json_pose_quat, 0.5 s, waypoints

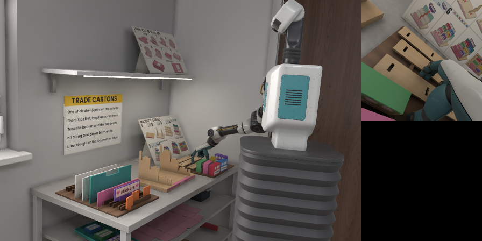R 359 -676 30, 0 0 -100, 95 -32 0, 80, tips 15 -1 124, 24 94 125, 6 95 126, -10 40 66, -22 40 59. Base. Camera 180 1282 575, 16 -98 -15, -98 -17 6
{"arm": {"position": [0.359, -0.676, 0.030], "rotation": [0.000, -0.811, -0.585, 0.000], "gripper": 0.080, "thumb": [0.015, -0.001, 0.124], "index": [0.024, 0.094, 0.125], "middle": [0.006, 0.095, 0.126], "ring": [-0.010, 0.040, 0.066], "little": [-0.022, 0.040, 0.059]}, "base": [0.000, 0.000, 0.000]}

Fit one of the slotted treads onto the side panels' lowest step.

{"arm": {"position": [0.364, -0.678, 0.024], "rotation": [-0.001, -0.812, -0.584, 0.001], "gripper": 0.061, "thumb": [0.015, 0.008, 0.124], "index": [0.024, 0.082, 0.126], "middle": [0.006, 0.085, 0.126], "little": [-0.021, 0.040, 0.059]}}
